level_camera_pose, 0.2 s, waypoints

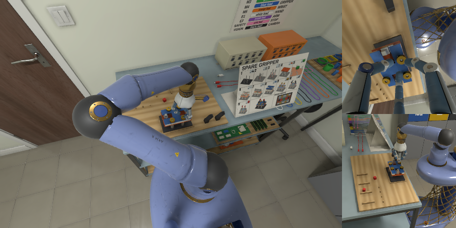R 63 592 389, 0 100 0, -55 0 -84, 29, tips 0 -22 146, 20 11 146, -19 12 146. Base. Head -15 57. Camera 729, 0 84 54, 100 0 0
R516648347500600500445500416029t500500500i500500500m500500500 B500500500 E500500

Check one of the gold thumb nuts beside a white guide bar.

R515648350501600500471500404029
